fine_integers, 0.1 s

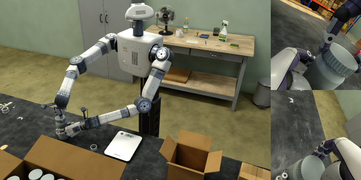R 651 -156 1108, 0 1 -100, -36 -93 -1, 54, tips 15 12 124, 24 82 125, 6 81 125, -10 43 56, -22 42 51. L 653 -152 1028, 3 -92 -39, -100 -4 0, 58, tips 14 -12 124, 24 -84 125, 6 -85 125, -10 -43 56, -22 -42 50. Base. Camera 1301 930 2036, -67 -52 -53, -60 80 -1
65132,-15619,110836,-30822,5670,1,5427,1519,1223,12437,2431,8160,12509,649,8140,12512,-1001,4333,5565,-2210,4155,5055,65262,-15182,102806,15269,-14709,10150,5782,1437,-1168,12420,2409,-8415,12550,640,-8485,12527,-994,-4262,5590,-2182,-4186,5050,0,0,0

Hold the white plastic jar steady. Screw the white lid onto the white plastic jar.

65092,-15827,110633,-30886,5742,43,4006,1667,2570,12237,2331,7558,12459,648,7487,12414,-1013,4349,5554,-2158,4155,5095,65367,-15094,102745,15305,-14682,10158,4290,1743,-4708,11533,2282,-6608,12352,630,-6647,12139,-1043,-4209,5663,-2144,-4188,5035,0,2,-1
